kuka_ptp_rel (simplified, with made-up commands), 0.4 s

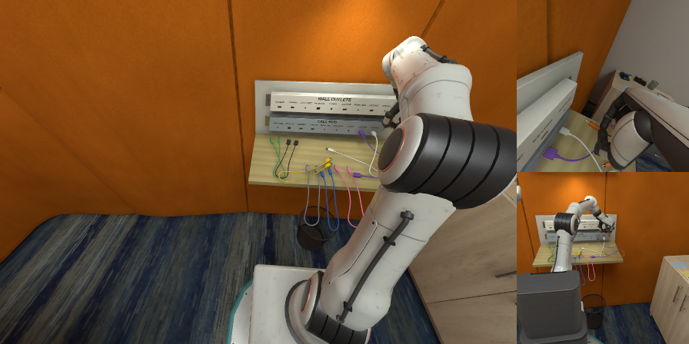R joints 21 17 78 -57 80 62, 639 -333 1027, 19 -1 -98, -5 -100 0, 0, tips 24 57 155, 27 76 157, 9 64 89, -14 60 80, -31 59 73. Torso joints 353. Base. Camera 20 161 1418, 67 4 -74, 7 -100 0

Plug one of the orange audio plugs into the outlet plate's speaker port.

PTP_REL {A1 -0.82, A2 4.16, A3 -6.39, A4 -0.02, A5 1.94, A6 -2.52}
